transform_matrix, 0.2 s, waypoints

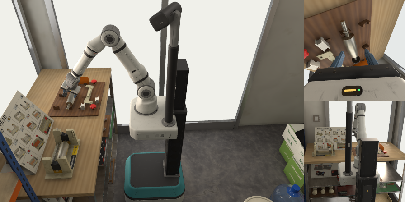R 584 -97 122, 35 -41 -84, 89 -13 44, 64. Base. Camera 84 1231 1099, -4 -78 -62, -100 4 1
matrix: 0.289 0.889 0.355 0.584 0.901 -0.128 -0.413 -0.097 -0.322 0.439 -0.839 0.122; gripper: 0.064
base: 0.000 0.000 0.000

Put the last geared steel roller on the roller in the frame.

matrix: 0.184 0.933 0.309 0.588 0.894 -0.028 -0.448 -0.122 -0.409 0.358 -0.839 0.112
